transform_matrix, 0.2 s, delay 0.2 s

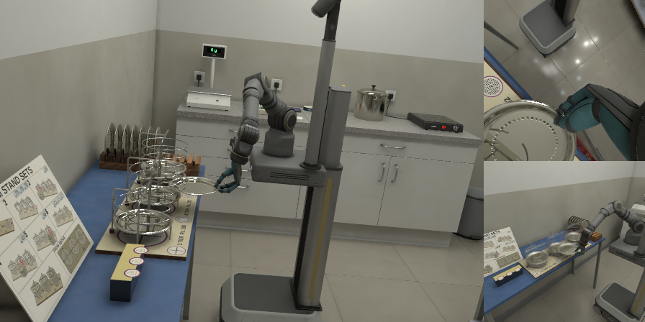R 312 453 929, 79 9 -60, -60 0 -80, 0, tips 13 32 104, 18 43 105, 3 44 105. Base. Camera 329 2054 1511, -5 -96 -29, -99 3 10
matrix: 0.067 -0.603 0.795 0.312 -0.996 0.004 0.086 0.453 -0.055 -0.798 -0.601 0.929; gripper: 0.000; thumb: 0.013 0.032 0.104; index: 0.018 0.043 0.105; middle: 0.003 0.044 0.105
base: 0.000 0.000 0.000

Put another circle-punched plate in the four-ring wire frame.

matrix: 0.068 -0.600 0.797 0.419 -0.996 0.003 0.088 0.453 -0.055 -0.800 -0.598 0.928; thumb: 0.013 0.049 0.097; index: 0.017 0.033 0.101; middle: 0.003 0.040 0.103
